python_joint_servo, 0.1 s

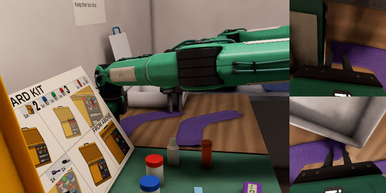R joints 83 31 -90 90 84 -86 114, 633 -127 841, 0 1 -100, -82 -58 -1, 28. L joints 89 17 -100 51 96 -81 36, 777 160 837, 0 -1 -100, 4 -100 1, 29. Torso joints 560. Base. Camera 376 978 1223, 32 -91 -28, -95 -31 -6
right.servo_j([1.451, 0.534, -1.572, 1.567, 1.468, -1.497, 1.990])
right.gripper.move(0.028)
left.servo_j([1.547, 0.299, -1.753, 0.898, 1.677, -1.405, 0.630])
left.gripper.move(0.029)
torso.move(0.560)
base.move(0.000, 0.000, 0.000)

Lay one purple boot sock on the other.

right.servo_j([1.441, 0.530, -1.575, 1.562, 1.458, -1.488, 1.989])
left.servo_j([1.536, 0.297, -1.752, 0.894, 1.671, -1.397, 0.628])
